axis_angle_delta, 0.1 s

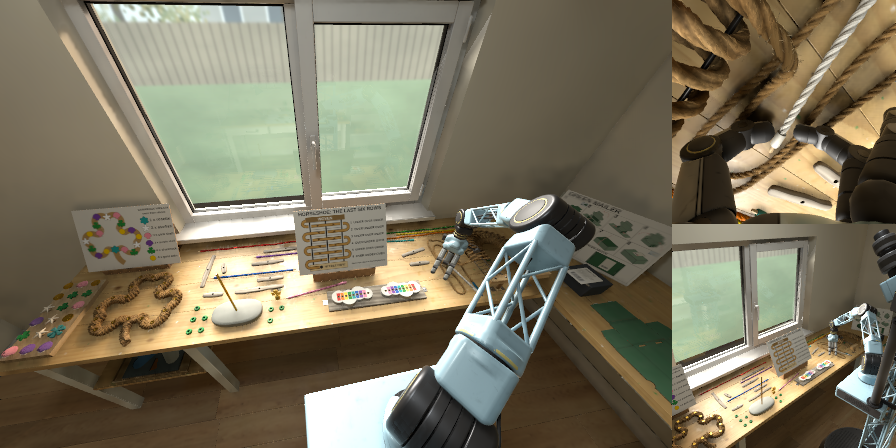R 662 -515 8, -4 6 -100, -64 77 7, 22, tips 0 -24 158, 30 125 157, 0 22 159, -30 125 157. Base. Camera 23 188 906, 75 -14 -65, -19 -98 0

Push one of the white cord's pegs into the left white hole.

position: 0.0 0.0 -0.5; rotation: -0.86 -0.47 0.18 0.1; gripper: 2.2; thumb: 0.0 0.2 0.0; index: 0.0 0.0 0.0; middle: 0.0 0.0 0.1; ring: 0.0 0.0 0.0
base: 0.0 0.0 0.0
